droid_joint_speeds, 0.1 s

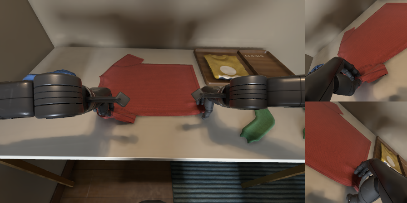R joints -42 132 47 126 59 -55 88, 509 -173 809, 0 0 -100, 100 0 0, 55, tips 15 12 125, 21 82 125, 4 82 126, -12 83 122, -28 84 109. L joints 110 50 -88 134 60 -89 84, 460 170 842, 0 0 -100, -100 0 0, 0, tips 18 -45 122, 23 -58 126, 4 -51 123, -12 -49 122, -27 -51 109. Torso joints 137. Base. Head 0 36. Camera 201 29 1208, 65 -2 -76, 0 -100 2

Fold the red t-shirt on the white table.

[-0.09, 0.02, -0.03, 0.00, -0.13, 0.02, 0.09, 0.42, 0.000, 0.000, 0.000, 0.000, 0.000, 0.000, 0.000, 0.000, 0.000, 0.000, 0.000, 0.000, 0.000, 0.000, 0.000, 0.00, 0.00, 0.00, 0.00, 0.00, 0.00, 0.00, 1.00, 0.000, 0.000, 0.000, 0.000, 0.000, 0.000, 0.000, 0.000, 0.000, 0.000, 0.000, 0.000, 0.000, 0.000, 0.000, 0.000, 0.000, 0.000, 0.00, 0.00, 0.00]
